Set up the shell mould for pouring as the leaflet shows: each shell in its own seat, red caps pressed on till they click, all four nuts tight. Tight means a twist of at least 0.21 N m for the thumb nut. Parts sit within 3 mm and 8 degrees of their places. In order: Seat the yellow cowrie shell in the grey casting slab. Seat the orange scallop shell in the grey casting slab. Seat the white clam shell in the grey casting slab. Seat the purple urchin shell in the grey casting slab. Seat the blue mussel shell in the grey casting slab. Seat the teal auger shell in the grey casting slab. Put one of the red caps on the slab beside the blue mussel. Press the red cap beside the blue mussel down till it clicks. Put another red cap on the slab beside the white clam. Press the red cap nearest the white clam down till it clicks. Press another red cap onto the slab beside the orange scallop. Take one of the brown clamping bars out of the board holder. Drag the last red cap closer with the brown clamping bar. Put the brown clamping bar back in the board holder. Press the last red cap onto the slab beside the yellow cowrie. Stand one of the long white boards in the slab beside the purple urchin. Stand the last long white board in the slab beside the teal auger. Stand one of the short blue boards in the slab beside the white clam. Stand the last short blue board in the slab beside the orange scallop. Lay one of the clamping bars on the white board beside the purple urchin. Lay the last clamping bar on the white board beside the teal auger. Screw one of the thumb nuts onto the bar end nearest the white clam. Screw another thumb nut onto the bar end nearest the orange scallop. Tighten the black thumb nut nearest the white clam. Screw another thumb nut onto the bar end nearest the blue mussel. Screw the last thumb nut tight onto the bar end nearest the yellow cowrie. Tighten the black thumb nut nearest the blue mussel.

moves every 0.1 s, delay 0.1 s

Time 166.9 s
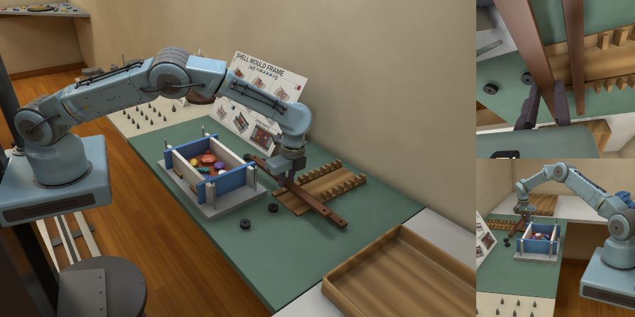C533 R533650445501600499583500555023e459569442

R457467537500499501500
R454477539500499500500e471454515
R453488540499499500500e473462515
R453496541500498501500
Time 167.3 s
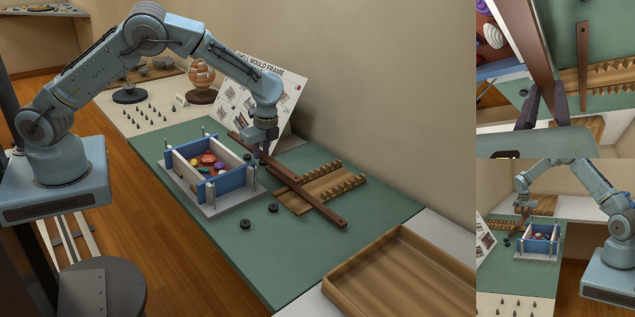C533 R515637461501600499583499556023e446546448

R455500540500498501500
R457500537
R467500528
R479500518500499500500
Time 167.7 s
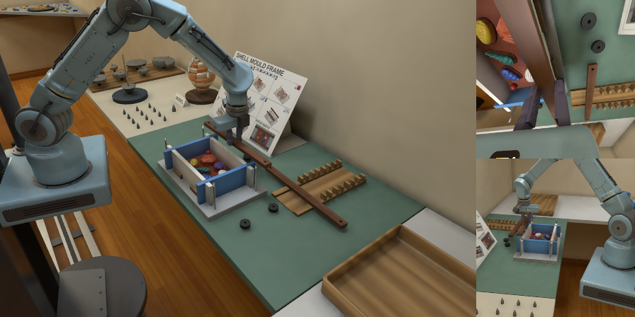C533 R496637478501600499582500557023e436534457

R490500509
hold
hold
hold
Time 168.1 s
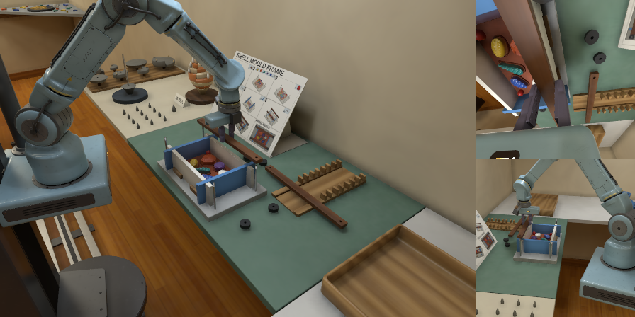C533 R492637481501600499582500558023e433531460

hold
R500502499
R500504499500501500500
R500505499
R500505500
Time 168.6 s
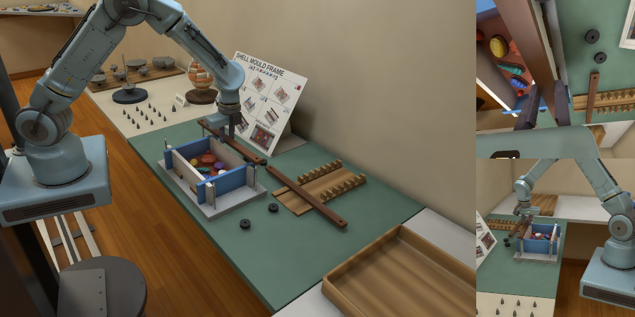C533 R492638481501600499582500557023e434532459

R500505500
R500505500
R500505500
R500498500
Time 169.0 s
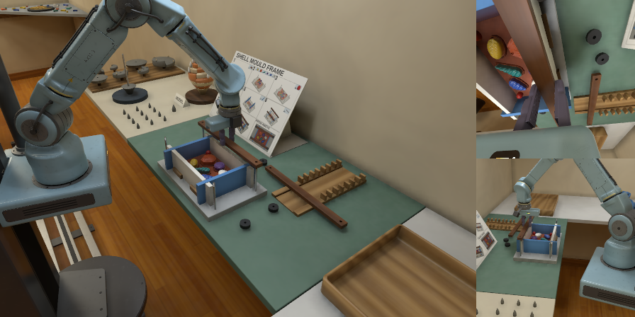C533 R492640481501600499582500557023e435533459

hold
hold
hold
hold
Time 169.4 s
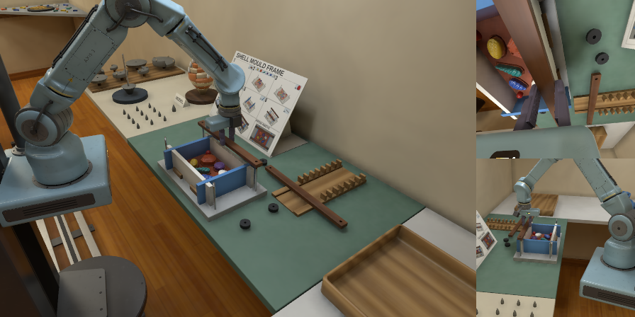C533 R492639481501600499582500557023e434532460

hold
R500501500
R501501500
hold
R501500501
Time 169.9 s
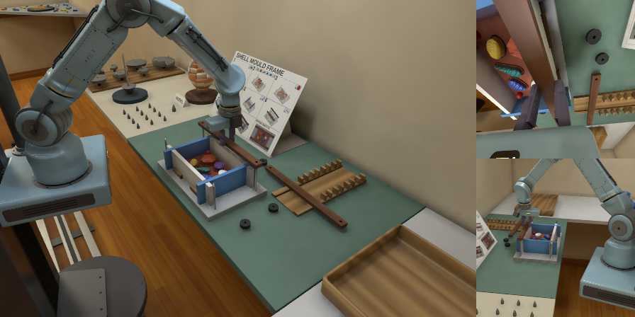C533 R492640481501600499582500557023e435533460

hold
R500500502
hold
R499500502
hold
R498500501
R498500500
hold
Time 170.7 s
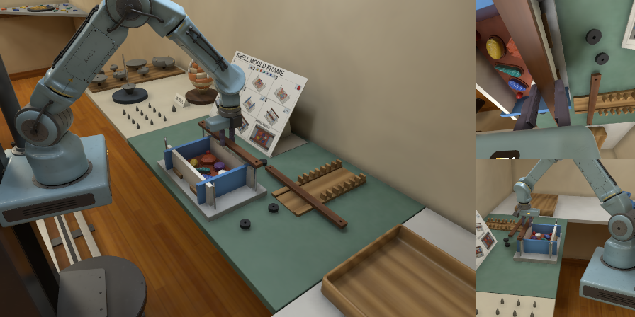C533 R492640481501600499582499557023e435533460

R499500500
R500500499
hold
R501500500
R501500501
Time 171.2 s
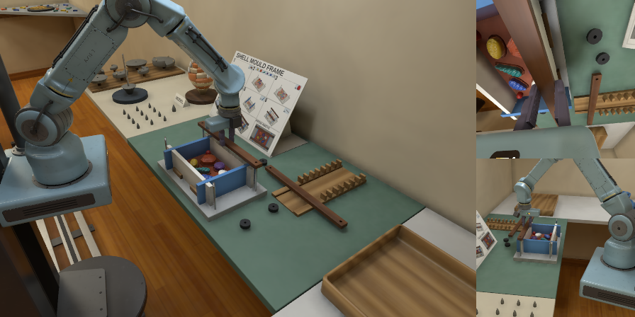C533 R492640480501600499582500557023e435533460

R500500501
R499500501
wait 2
R500501500
R500502500
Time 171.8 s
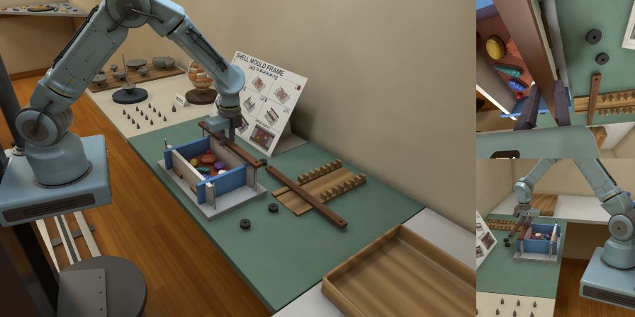C533 R492640481501600499582500557023e435533460

R500503500
R500504500
R500505500
R500505500
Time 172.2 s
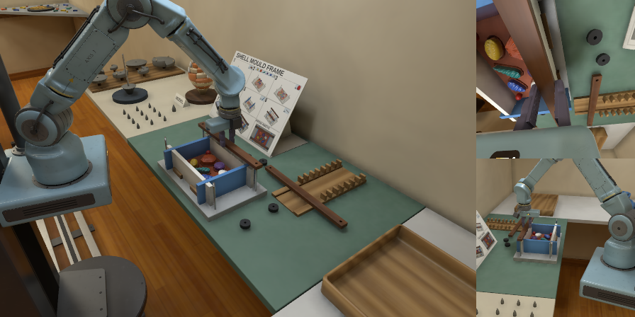C533 R492641481501600499582500557023e435533460

R500505500
R500505500
R500500500
hold
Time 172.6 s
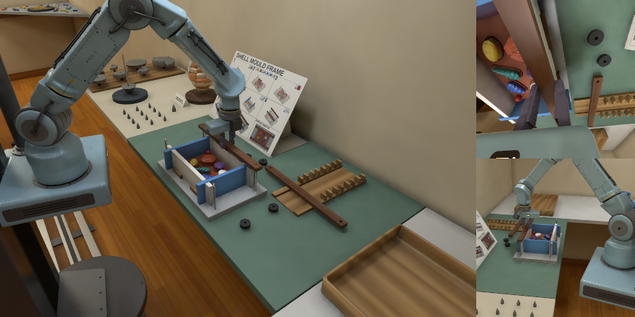C533 R492642481501600499582500557023e436534460

hold
hold
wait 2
R501500499
R501501499
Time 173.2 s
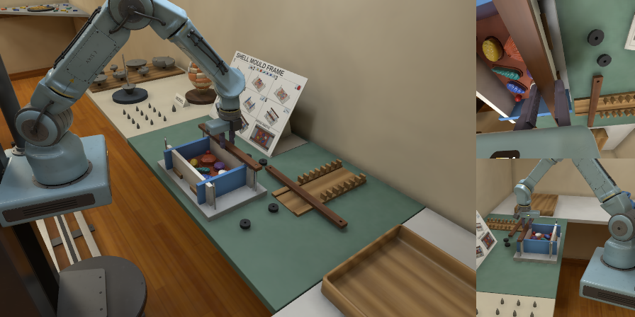C533 R492642481501600499582500557023e436534460

R501501500
R501500501
R500500502
R499500502
R498500501
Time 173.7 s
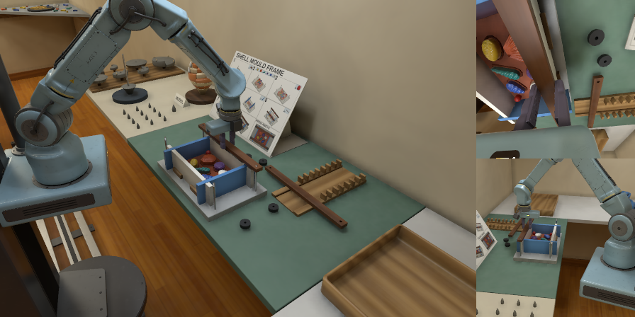C533 R492642480500600500582500557023e436534460

R499500499
R500500499
R502500499
R501500500
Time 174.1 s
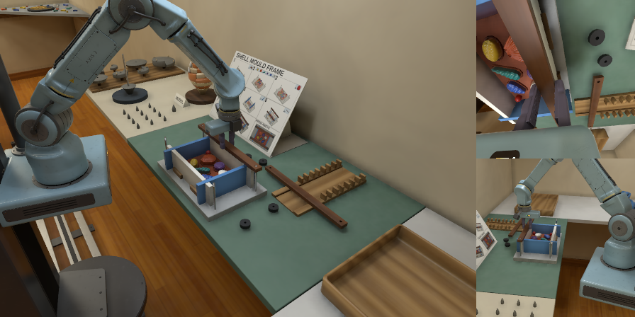C533 R492642480501600499582500557023e436534460

R500500501
R499500501
hold
hold
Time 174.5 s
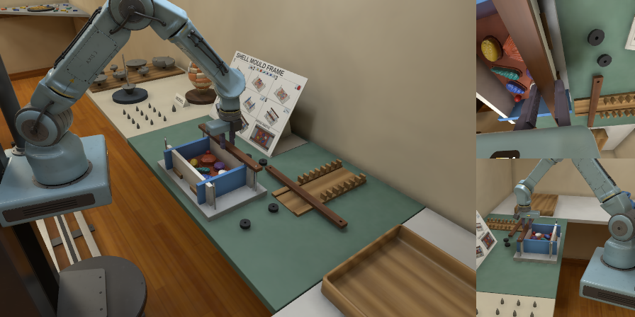C533 R492643481501600499582500557023e436534460

hold
R500502500
R500504500
R500505500
R500504500
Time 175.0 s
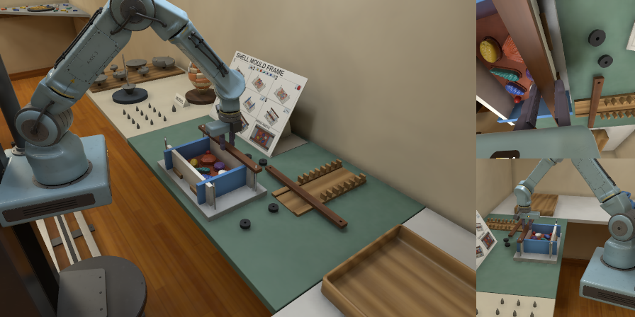C533 R492644480501600499582500557023e437535460

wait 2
R500500500
hold
R500500500500500500510
R500500500500500500506
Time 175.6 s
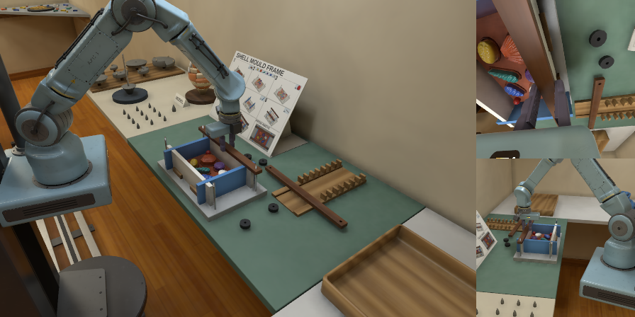C533 R492645480501600499582500557023e437535460

hold
hold
R500498500
R501489501
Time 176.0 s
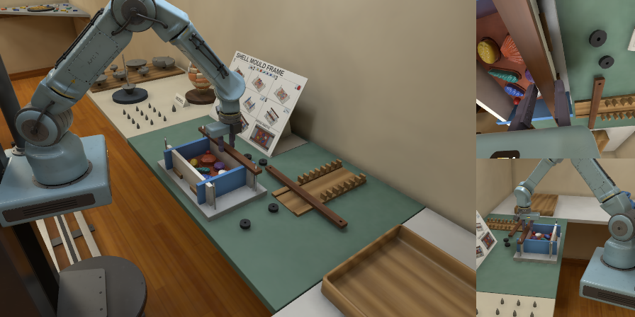C533 R492645480501600499582500557029e437535460

R503479501
R509481499
R517490496
R531497491
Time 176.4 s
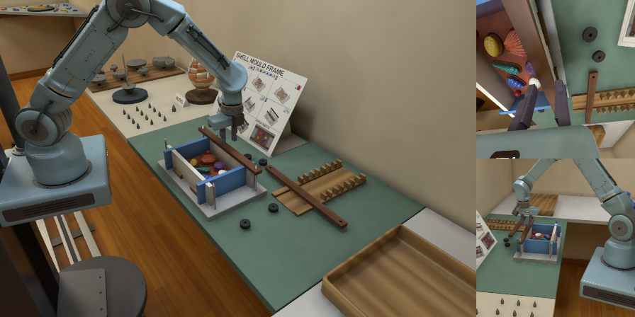C533 R495638480501600499582500557029e435533460

R543499486500501500500
R552500484
R556502484501501501503
R554509484
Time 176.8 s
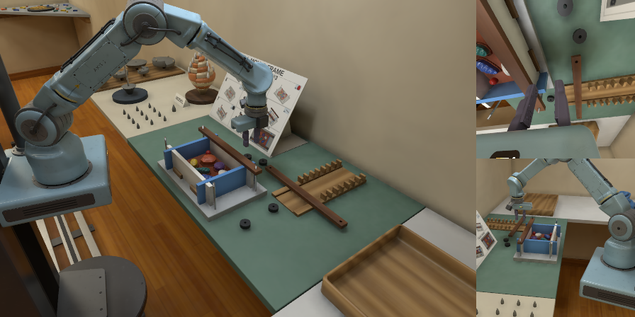C533 R514637475500600499583500556029e444542458

R550517485
R537521490
R523521494500501499500
R510512497
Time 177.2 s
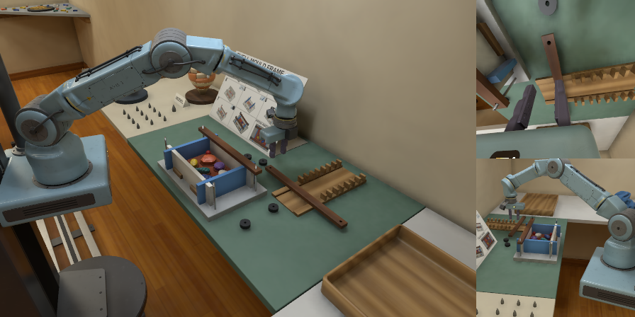C533 R533644469499600500583501556032e456562457

R503504499
hold
hold
R504505494
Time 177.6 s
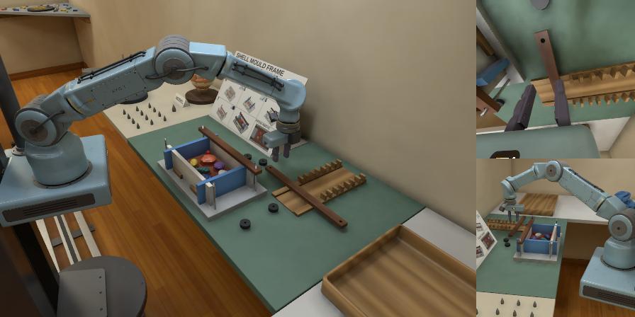C533 R534646469500600500583500556032e458566457

R509510488
R514516480
R517520475
R518521473
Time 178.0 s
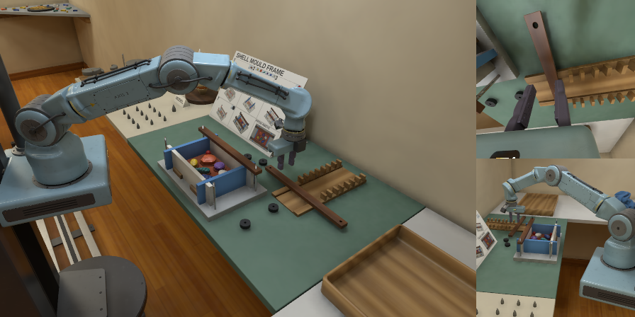C533 R539651463500600500583500556032e461572455

R516521477
R511520485
R505519493
R502516498
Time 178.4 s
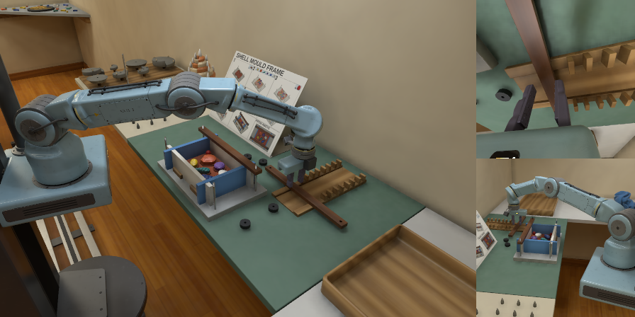C533 R545660454500600500583500556032e465587452

R501512500
R500507501
hold
R500500500
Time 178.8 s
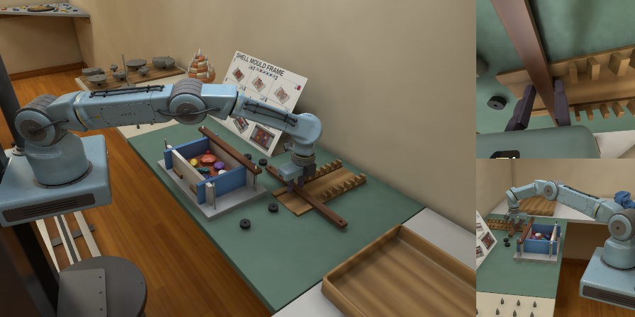C533 R545665454500600499583500556032e466591452

R500500500501500500468
hold
hold
hold
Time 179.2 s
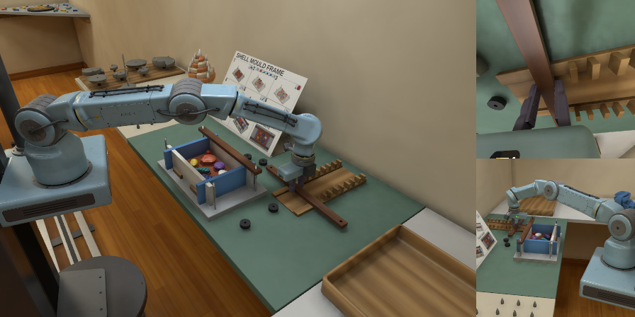C533 R545664454500600500583500556024e466591451

hold
hold
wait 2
R500493500
R498483500
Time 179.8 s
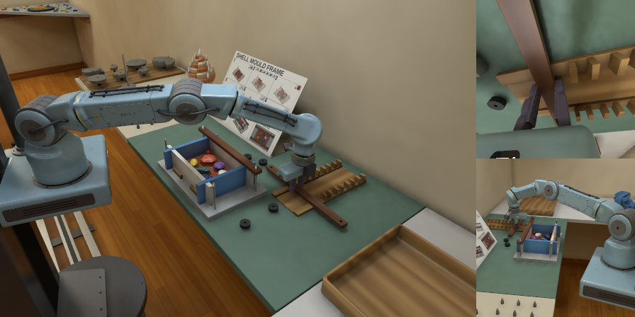C533 R545665454500600500583500556023e466591451

R490469501e493464495
R480459503e486445493
R471459505499499500500e481439494
R466467506
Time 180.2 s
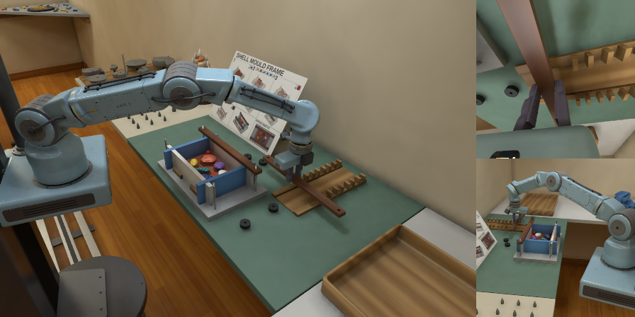C533 R541652455501600500583499556023e462576449

R464470506
R458472506
R451474507
R446480508500499501500
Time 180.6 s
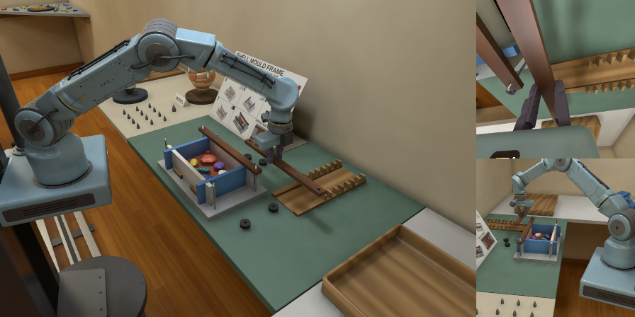C533 R525639457501600500583500556023e451552448

R442489508
R440497508499499501500
R439499508
R440500509
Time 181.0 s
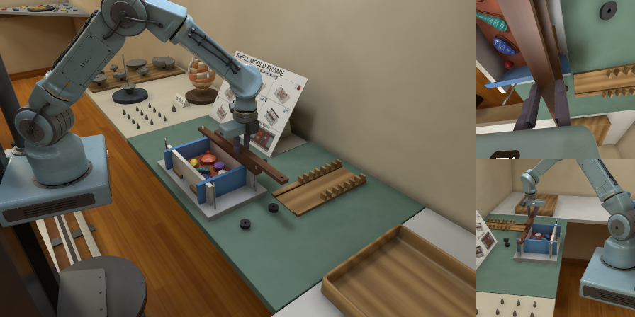C533 R500633460500600499582500557023e435533449

R440500509500499500500e466474503
R441500508
R444500507
R454503507
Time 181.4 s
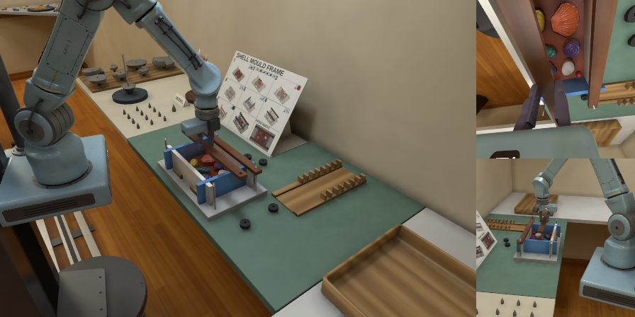C533 R474633464501600499582499558023e420521451

R469509505
R483510502
R493505501
hold
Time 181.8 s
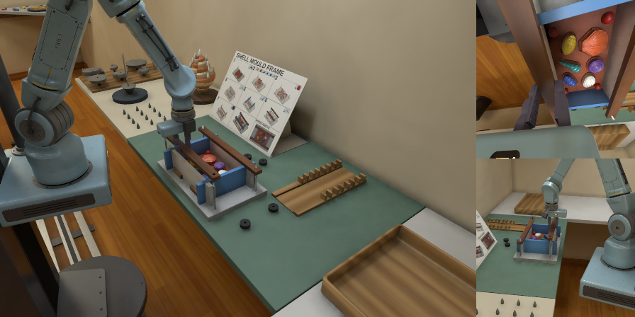C533 R459636466501600499582500558023e413517453

hold
hold
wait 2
R500502499500499500500
R500504499
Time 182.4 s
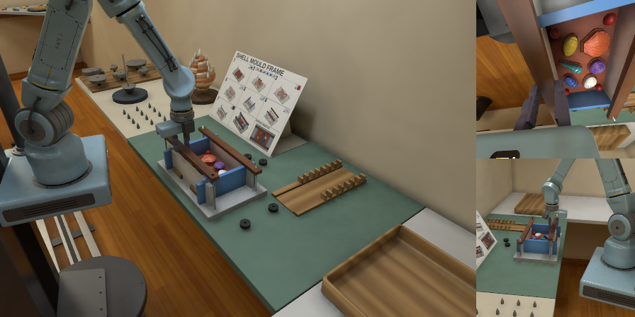C533 R458636466501600499582500558023e413517453

R500505500
R500505500
R500506500
R500506500
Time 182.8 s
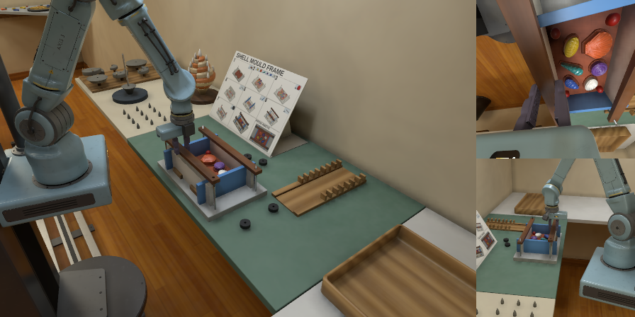C533 R458639466500600500581500558023e415518453

R500500500
hold
hold
hold
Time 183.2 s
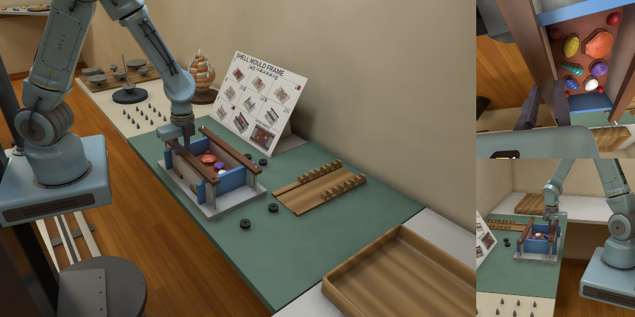C533 R459639466501600499581500558023e416519454

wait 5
R500501501
R500501502
hold
R500500503
